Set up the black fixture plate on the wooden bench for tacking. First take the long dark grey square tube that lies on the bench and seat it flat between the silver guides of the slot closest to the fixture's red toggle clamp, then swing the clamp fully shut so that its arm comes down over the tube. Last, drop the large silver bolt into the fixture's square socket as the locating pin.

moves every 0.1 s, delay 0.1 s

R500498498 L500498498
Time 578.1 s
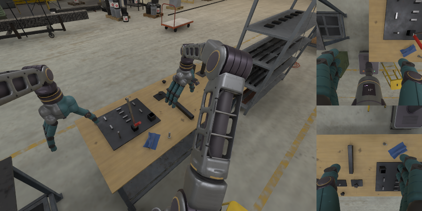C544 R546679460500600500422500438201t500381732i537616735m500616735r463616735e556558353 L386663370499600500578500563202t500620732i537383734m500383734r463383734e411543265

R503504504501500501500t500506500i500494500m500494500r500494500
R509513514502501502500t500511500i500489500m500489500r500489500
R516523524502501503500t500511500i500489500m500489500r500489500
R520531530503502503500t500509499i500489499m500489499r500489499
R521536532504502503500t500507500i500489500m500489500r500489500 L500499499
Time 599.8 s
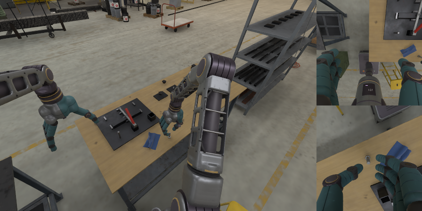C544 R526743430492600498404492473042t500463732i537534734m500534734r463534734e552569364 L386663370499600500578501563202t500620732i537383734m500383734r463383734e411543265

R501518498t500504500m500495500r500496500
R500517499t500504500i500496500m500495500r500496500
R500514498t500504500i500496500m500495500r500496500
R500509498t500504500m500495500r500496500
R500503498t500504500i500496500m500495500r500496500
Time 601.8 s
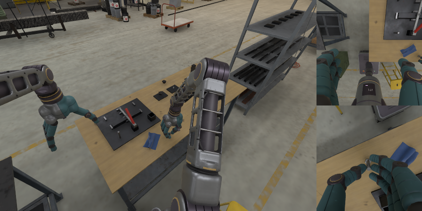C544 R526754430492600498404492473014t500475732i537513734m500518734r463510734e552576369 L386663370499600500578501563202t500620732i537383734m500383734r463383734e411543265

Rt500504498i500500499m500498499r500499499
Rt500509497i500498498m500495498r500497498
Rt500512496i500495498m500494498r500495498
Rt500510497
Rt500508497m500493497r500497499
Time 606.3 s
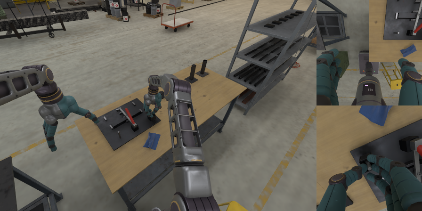C544 R487746480491600498404491473011t500479732i537505732m500519736r463502732e524609386 L386663369499600500578501563202t500620732i537383734m500383734r463383734e412543264

R500470497t500497499i500504500m500503499r500504500
R500457494t500491500i500515501m500507500r500515501
R502451490t500485501i500522502m500511500r500525502
R503453487t500481501i500522502m500515500r500526502
R502459486t500481501i500522502m500515500r500522501
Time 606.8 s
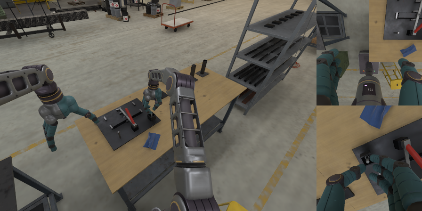C544 R487730479491600499404491473026t500472731i537518733m500526735r463515733e527597382 L386663369499600500578501563202t500620732i537383734m500383734r463383734e412543264

R501469489t500488501r500516501
R501479493t500495500
R501490495t500501500
R500496497r500502500
hold
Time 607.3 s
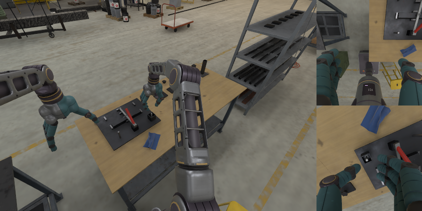C544 R488716475491600498404491473057t500455732i537540735m500541735r463540735e529586377 L386663370499600500578500563202t500620732i537383734m500383734r463383734e412543265

hold
hold
hold
hold
hold
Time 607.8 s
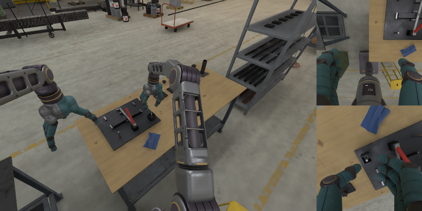C544 R488716474491600498404491473056t500456732i537540735m500541735r463541735e529587377 L386663369499600500578501563202t500620732i537383734m500383734r463383734e412543264

hold
hold
hold
hold
hold
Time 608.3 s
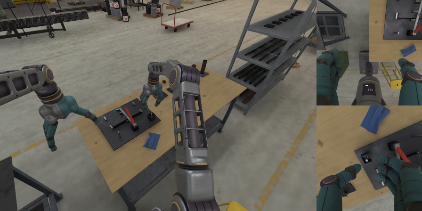C544 R488716474491600498404491473056t500456732i537540735m500541735r463541735e529587377 L386663369499600500578501563202t500620732i537383734m500383734r463383734e412543264

done
